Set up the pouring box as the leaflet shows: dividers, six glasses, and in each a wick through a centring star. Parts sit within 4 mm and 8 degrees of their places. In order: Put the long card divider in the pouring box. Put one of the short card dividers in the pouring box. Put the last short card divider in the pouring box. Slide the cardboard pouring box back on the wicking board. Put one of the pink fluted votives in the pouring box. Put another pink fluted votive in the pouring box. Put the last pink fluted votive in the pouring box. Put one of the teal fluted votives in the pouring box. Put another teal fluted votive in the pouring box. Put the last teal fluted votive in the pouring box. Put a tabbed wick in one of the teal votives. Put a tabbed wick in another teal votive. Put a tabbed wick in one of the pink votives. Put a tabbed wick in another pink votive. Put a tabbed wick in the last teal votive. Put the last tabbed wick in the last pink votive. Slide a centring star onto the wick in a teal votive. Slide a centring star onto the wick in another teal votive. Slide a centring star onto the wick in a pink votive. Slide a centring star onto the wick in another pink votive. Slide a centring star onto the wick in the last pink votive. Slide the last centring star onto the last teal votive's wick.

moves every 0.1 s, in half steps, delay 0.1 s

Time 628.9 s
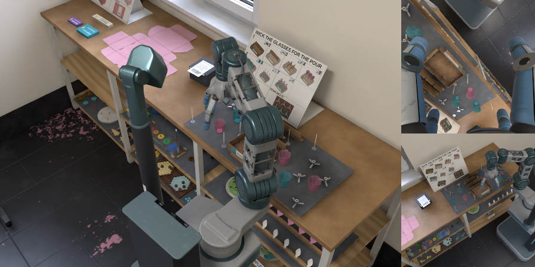C545 R511763540500600500429500570160t500407658i593500658m500593658r407500658e535717475

hold
B500500502
B500500508
B499500516
B498500525
B498500532
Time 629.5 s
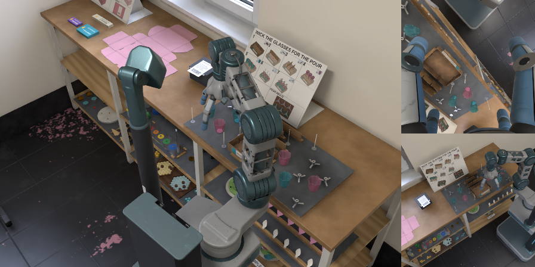C545 R507763540500600500426500567160t500407658i593500658m500593658r407500658e533717476

B498500539
R498500501 B498500546
B497500552
B497500558
B496500563
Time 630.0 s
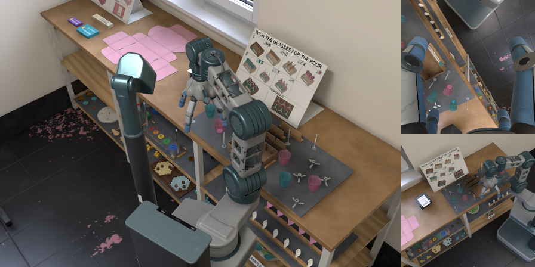C545 R487763540500600500415500552160t500407658i593500658m500593658r407500658e525717482

B496500568
B496500573
B496500577
B495500579
B495500581
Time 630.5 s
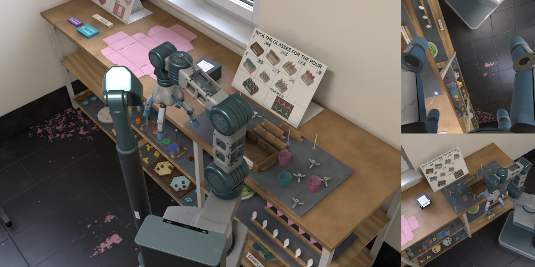C545 R458763532500600500404500527160t500407658i593500658m500593658r407500658e510717487

B496500583
R500500500 B496500584
B495500583
B495500582
B495500581
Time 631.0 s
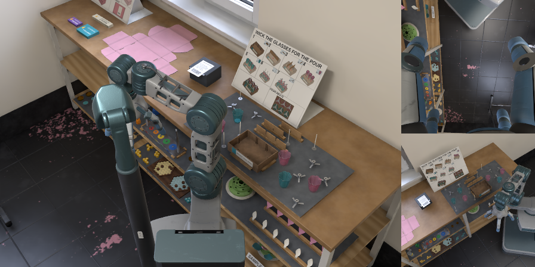C545 R429763514500600500400500496160t500407658i593500658m500593658r407500658e493717487

B495500579
B496500575
B496500571
B496500566
B496500561
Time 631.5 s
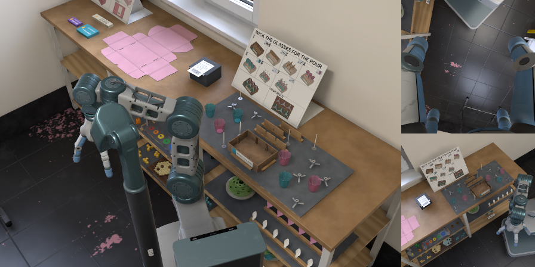C545 R409763492500600500405500468160t500407658i593500658m500593658r407500658e478717484

B497500555
B497500549
B498500542
B498500534
R501500501 B498500527
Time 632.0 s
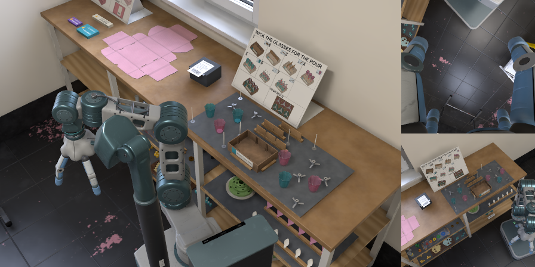C545 R400763475500600500412500452160t500407658i593500658m500593658r407500658e469717479

B498500519
R501500502 B499500512
R500500503 B501500505
B506500509
B513500520
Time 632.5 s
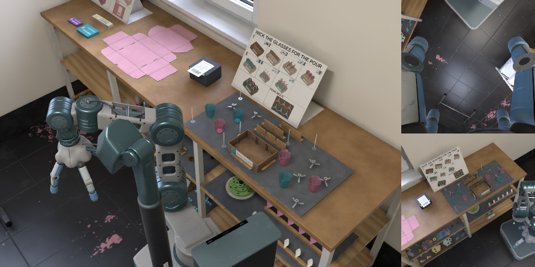C545 R398763471500600500415500448160t500407658i593500658m500593658r407500658e467717478

B522501534
B530501546
R497500500 B536502556
B541502564
B545503570
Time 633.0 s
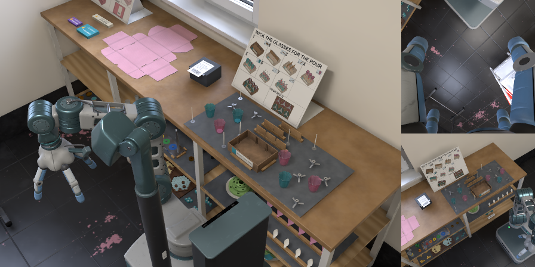C545 R381763466500600500426500433160t500407658i593500658m500593658r407500658e448717486

B546503572
B546503572
R501500497 B544503568
B541502563
B535502554
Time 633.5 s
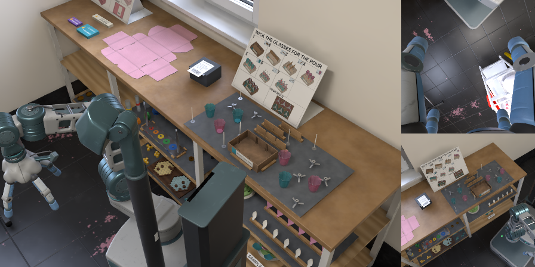C545 R360763454500600500446500416160t500407658i593500658m500593658r407500658e419717492

B528501545
B521501532
R502500502 B512500518
R501500504 B504500505
B501500496
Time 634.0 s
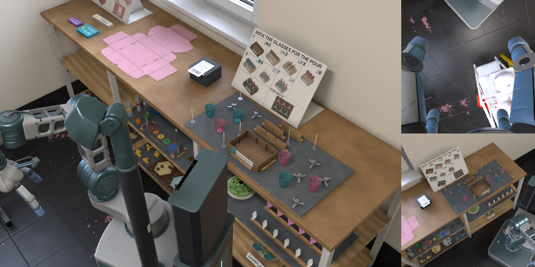C545 R352763449500600500455500410160t500407658i593500658m500593658r407500658e407717492

B501500489
B503500482
B504500475
R500500502 B505500469
B507500462
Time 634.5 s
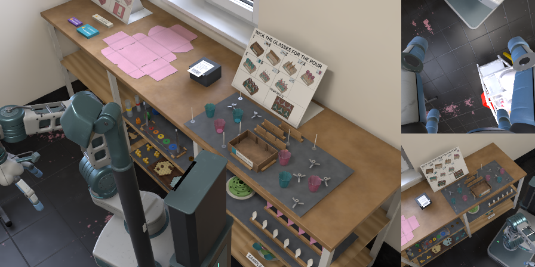C545 R350763458500600500449500414160t500407658i593500658m500593658r407500658e408717496

B508500456
R499500502 B509500450
B510500445
B510500440
B511500435
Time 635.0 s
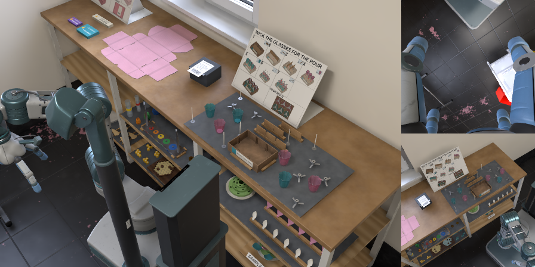C545 R347763481500600500433500426160t500407658i593500658m500593658r407500658e411717507

B512499430
R501500502 B513499426
B514499423
B514499421
B514499418
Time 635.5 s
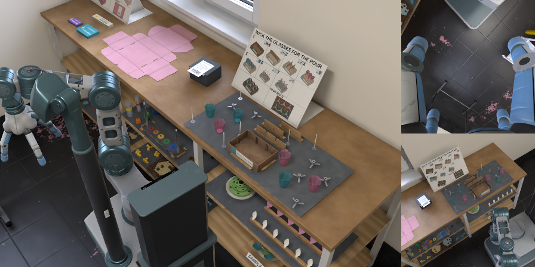C545 R350763514500600500415500447160t500407658i593500658m500593658r407500658e419717521

B515499416
B515499415
B515499414
B515499414
B515499414
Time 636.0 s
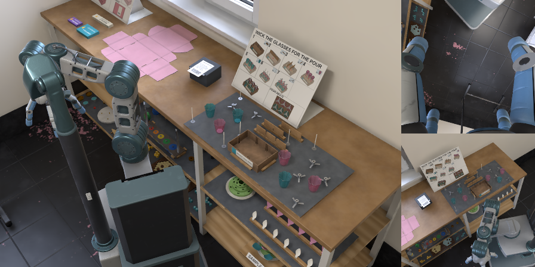C545 R364763549500600500403500476160t500407658i593500658m500593658r407500658e432717534

B515499415
B515499417
B515499419
B514499422
B513499425
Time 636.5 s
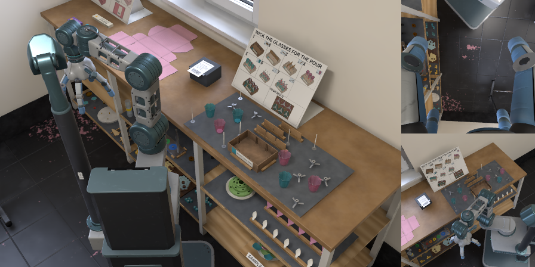C545 R388763577500600500400500507160t500407658i593500658m500593658r407500658e449717542

B512499429
B512499433
B511499439
B510499444
B509499449
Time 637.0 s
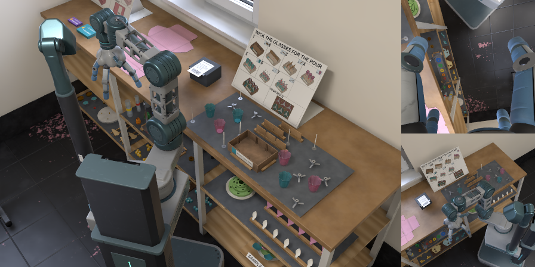C545 R413763593500600500405500531160t500407658i593500658m500593658r407500658e463717545

B508499455
B507499461
B506500467
R498500500 B505500474
B504500480
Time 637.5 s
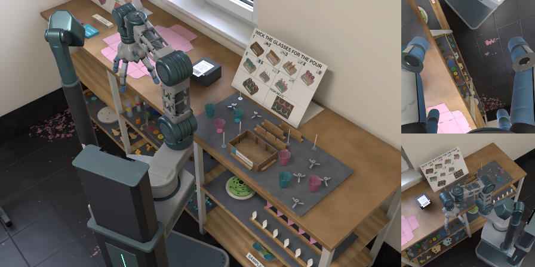C545 R428763599500600500410500544160t500407658i593500658m500593658r407500658e471717545

B503500487
B501500493
R498498498
R498498498
R500500500
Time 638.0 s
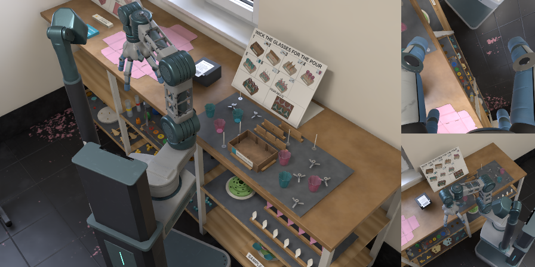C545 R431763600500600500411500546160t500407658i593500658m500593658r407500658e473717545

hold
hold
R504500499t500501500i499500500m500499500r501500500
R520506497500498500500t500512500i488500500m500488500r512500500
R541514492500496500500
R577528485500494500500t500511499i489500499m500489499r511500499
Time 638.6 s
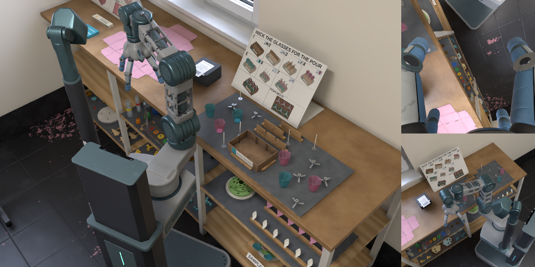C545 R434764600500600500411500545153t500414658i587500658m500587658r413500658e475717542

R608540478500492500500t500511499i490500499m500490499r510500499
R629550473500490500500t500512500i489500500m500489500r511500500
R633554472500488500500t500512500i488500500m500488500r512500500
R634556474500488500500t500513500i488500500m500488500r512500500
R634554474500490500500t500512500i488500500m500488500r512500500
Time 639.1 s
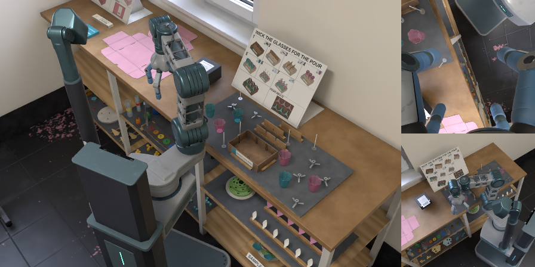C545 R463776594500600500407500537118t500433657i570500658m500570658r430500658e486719524

R636554474500490498500t500512500i488500500m500488500r512500500
R636556474500490498500t500512500i488500500m500488500r512500500
R636558474500490498500t500512500i488500500m500488500r512500500
R634556474502490498500t500512500i488500500m500488500r512500500
R634556474502490498500t500512500i488500500m500488500r512500500
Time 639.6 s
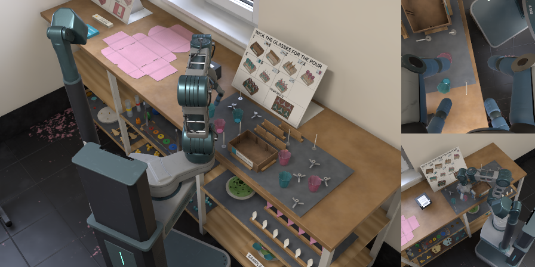C545 R499791586499600499404499528080t500452657i552500658m500552658r448500658e487718516

R634556474502490498500t500512500i488500500m500488500r512500500
R636556476501490496500t500512500i488500500m500488500r512500500
R636556476501488496500t500512500i487500500m500487500r513500500
R636558476499488496500t500512500i487500500m500487500r513500500
R636558476499490496500t500505500i487500500m500487500r513500500
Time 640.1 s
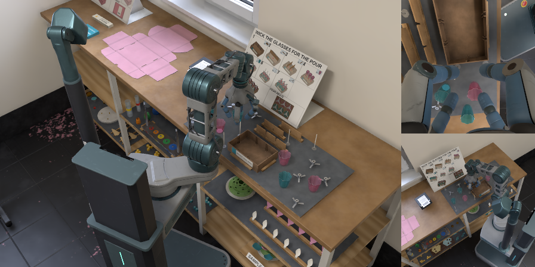C545 R534806579499600500402499517043t500472658i534500658m500534658r466500658e497718524

R636558476501490496500t500504500i494500500m500494500r506500500
R632556476502490498500i495500500m500495500r505500500
R609554482502492498500t500505498i494500497m500494497r506500497
R581548488499494496500t500501500i499500500m500499500r501500500
R544534496i499500500m500499500r501500500
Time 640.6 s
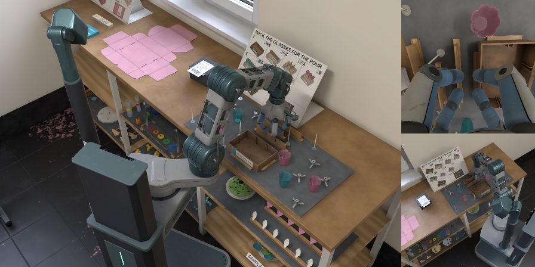C545 R566821572498600500400498509024t500479657i522500657m500522657r478500657e517725532

R518520501
R505508503
hold
hold
hold
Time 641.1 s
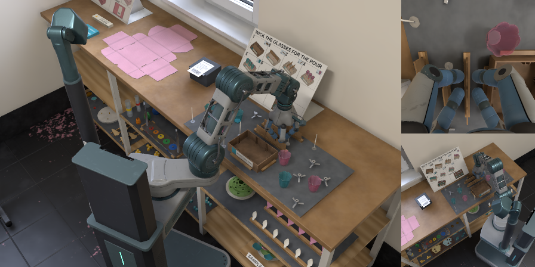C545 R570825571500600500400500508025t500478658i522500657m500522657r478500657e519726533

R499506504
R499514506
R499528504
R498536502
R498534500
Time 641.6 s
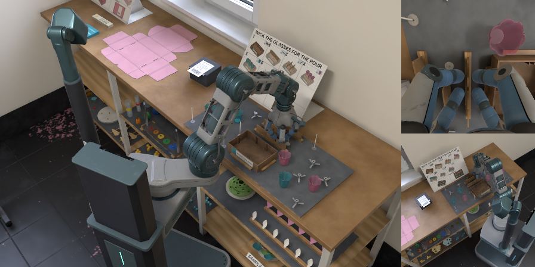C545 R569829572500600500400500508025t500478658i522500657m500522657r478500657e520728535

R500522500
R500510500
hold
R500500500
hold
hold
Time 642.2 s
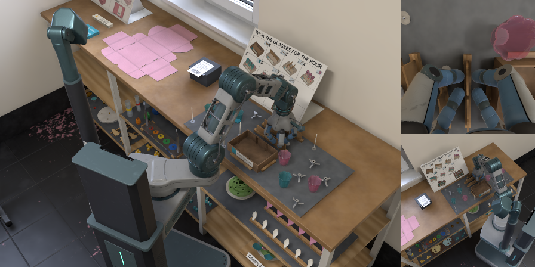C545 R569833572500600500400500508025t500478658i522500657m500522657r478500657e521728536

Rt500505500i495500500m500496500r505500500
hold
Rt500505500i495500500m500495500r505500500
Rt500506500i495500500m500495500r505500500
Rt500505500i495500500m500495500r505500500
Rt500506500i495500500m500495500r505500500
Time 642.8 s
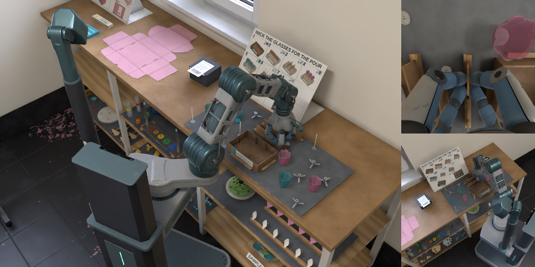C545 R569833572500600500400500508010t500486658i515500657m500516657r485500657e521728536

Rt500501500i498500500m500495500r505500500
Rt500502499m500499499r501500499
Rt500509495i487500493m500488493r511500493
Rt500516491i477500486m500478486r522500486
Rt500520487i471500480m500472481r528500481
Rt500519488
R500492500i473500482r526500483
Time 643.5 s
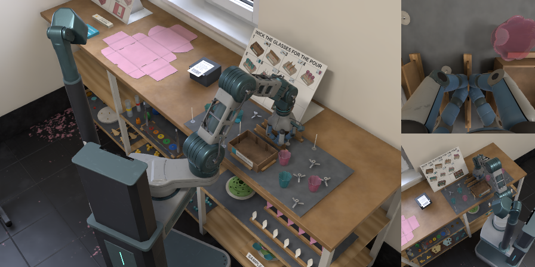C545 R569833572500600500400500508003t500489657i512500656m500512656r489500656e521728536

R500478500m500474483
R495458495
R484438486
R465440471
R444462452
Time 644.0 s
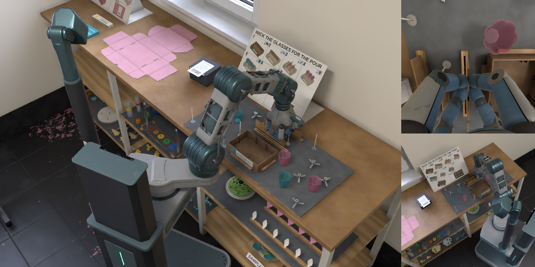C545 R566822569501600500400501508003t500489657i512500656m500512656r489500656e515724530

R432484439e448474433
R426498436
R437504445
R456506462
R475504479
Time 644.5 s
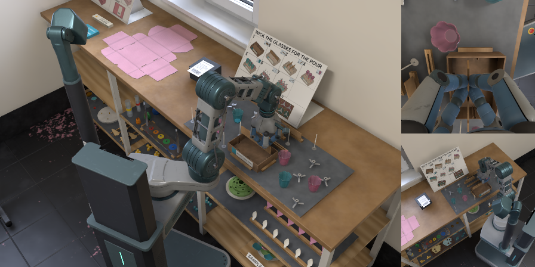C545 R550821556501600500400501508003t500489657i512500656m500512656r489500656e502718516

R491502491
R498500498500498502500
hold
hold
R502504502498500502500
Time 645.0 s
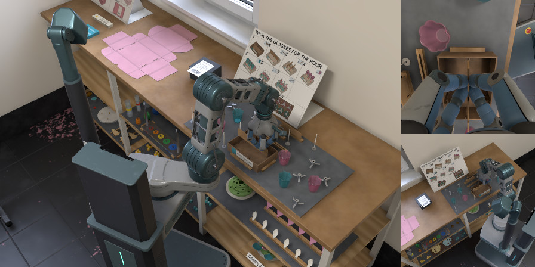C545 R548821554500600500400500507003t500489657i512500656m500512656r489500656e501718515

R504508501
R504520501498498502500
R500534500
R500544500
R500546500
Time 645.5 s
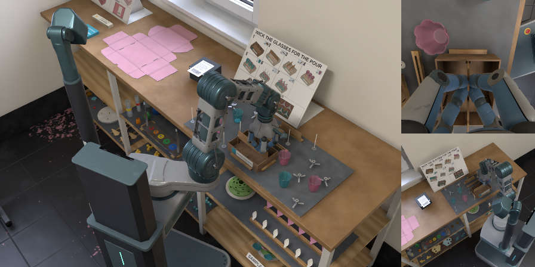C545 R549828555498600499400498507003t500489657i512500656m500512656r489500656e505719518

R500536500
R500524500
hold
R500502500
hold
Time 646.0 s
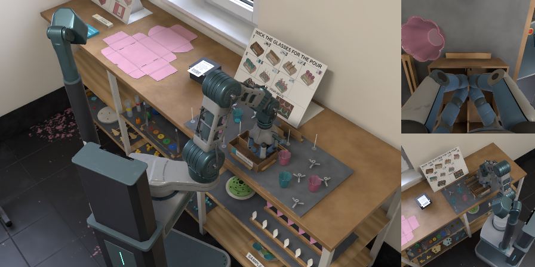C545 R549833555498600499400498507003t500489657i512500656m500512656r489500656e508720521

hold
Rt500509495i486500492m500486492r514500492
Rt500499500i499500500m500500499r501500500
Rt500498500i502500500m500502500r498500500
Rt500496500i504500500m500504500r496500500
Rt500496500i504500500m500504500r496500500
Ri503500500r497500500
Rm500501500
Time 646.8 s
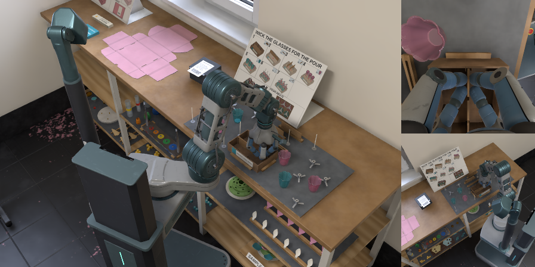C545 R549833555498600499400498507014t500483657i517500657m500517657r484500657e508720521

Rt500498500i501500500m500501500r498500500
R500492500i501500500
R500478500t500498500i501500500m500501500r498500500
R502454502m500501501r498500501
R505428503m500501501
R521422517i501500501
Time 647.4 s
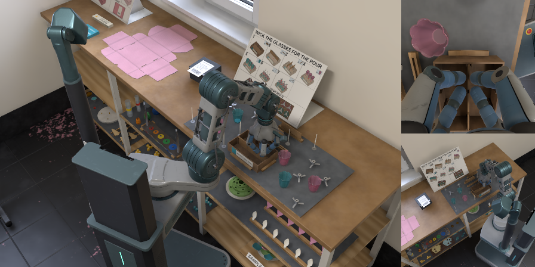C545 R549824555499600499400499507018t500481657i518500657m500518657r481500657e504719517

R548436539i501500500
R576462562500502500500
R596484577
R605496583
R608502587502500498500
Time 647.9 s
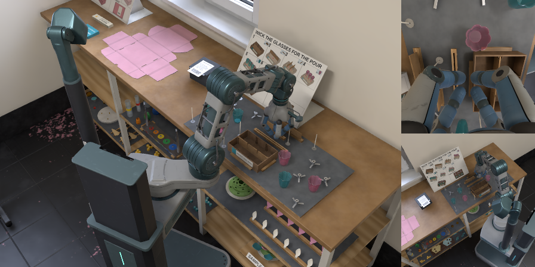C545 R569814570498600499400498507018t500481657i519500657m500519657r481500658e516724530

R601516580
R587536570
R562550551
R535550529
R514536510
